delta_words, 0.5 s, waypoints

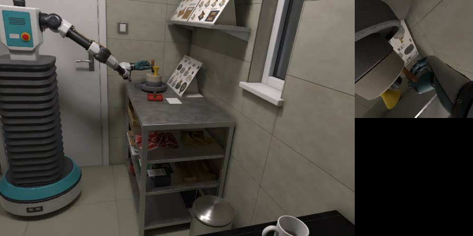R -178 368 2037, 91 -24 -33, 36 10 93, 19, tips 16 32 124, 24 66 125, 5 65 125, -10 43 55, -22 42 51. Base. Camera 1390, 3 36 93, 100 -8 0

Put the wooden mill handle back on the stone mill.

R down 10 tipaway 0 close 15t502518494i499490497m500492497r500500500l500500500 B500500500
